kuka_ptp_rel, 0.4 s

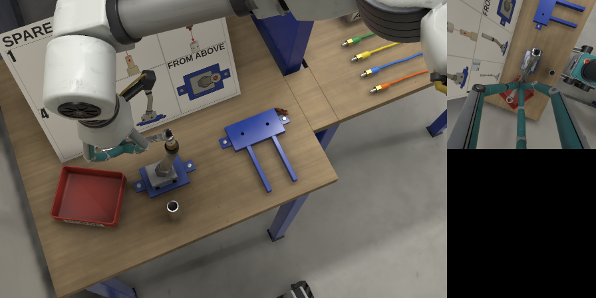R joints 93 -5 -116 67 -84 66 80, 526 172 209, 12 -1 -99, -98 14 -12, 0, tips 0 -13 199, 4 0 199, -3 1 198. Torso joints 484. Camera 183 125 980, 34 -14 -93, -35 -94 1

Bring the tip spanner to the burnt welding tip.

PTP_REL {A1 -0.51, A2 -2.29, A3 0.30, A4 -2.26, A5 0.32, A6 0.53, A7 0.08}
GRIP(48.2)
